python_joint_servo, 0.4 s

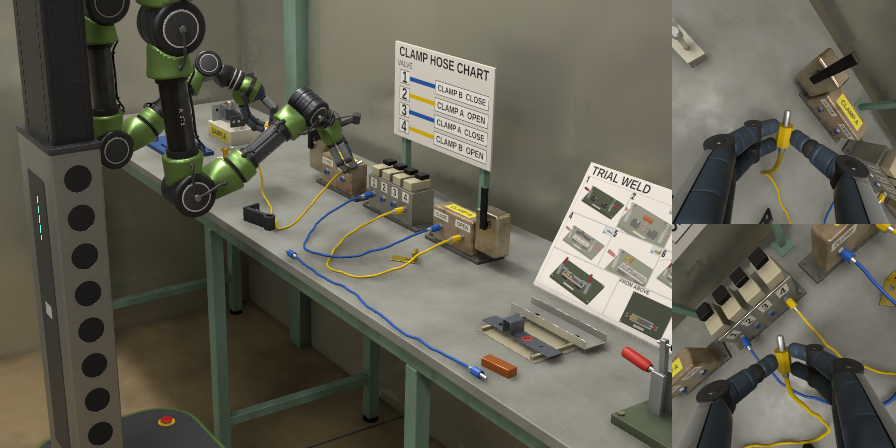R joints 2 -3 126 33 -73 117, 556 -188 176, 50 -5 -86, -51 -83 -24, 10, tips 0 -14 144, 12 13 146, -12 13 146. L joints 5 -7 133 31 -71 127, 528 210 193, 49 5 -87, 64 -70 32, 10, tips 0 14 145, 12 -13 146, -12 -14 146. Torso joints 680. Base. Camera -824 -2383 976, 49 80 -35, 85 -52 0
right.servo_j([0.041, -0.047, 2.200, 0.575, -1.267, 2.051])
right.gripper.move(0.010)
right.move_thumb(0.000, -0.014, 0.144)
right.move_index(0.012, 0.013, 0.146)
right.move_middle(-0.012, 0.013, 0.146)
left.servo_j([0.095, -0.115, 2.313, 0.540, -1.234, 2.222])
left.gripper.move(0.010)
left.move_thumb(0.000, 0.014, 0.145)
left.move_index(0.012, -0.013, 0.146)
left.move_middle(-0.012, -0.014, 0.146)
torso.move(0.680)
base.move(0.000, 0.000, 0.000)

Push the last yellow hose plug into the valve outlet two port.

right.servo_j([0.009, 0.042, 2.023, 0.648, -1.354, 1.835])
right.gripper.move(0.000)
right.move_thumb(0.000, 0.010, 0.132)
right.move_index(0.012, -0.012, 0.134)
right.move_middle(-0.012, -0.011, 0.133)
left.servo_j([-0.117, 0.005, 2.172, 0.532, -1.331, 2.087])
left.gripper.move(0.000)
left.move_thumb(0.000, -0.012, 0.132)
left.move_index(0.012, 0.012, 0.133)
left.move_middle(-0.012, 0.011, 0.132)
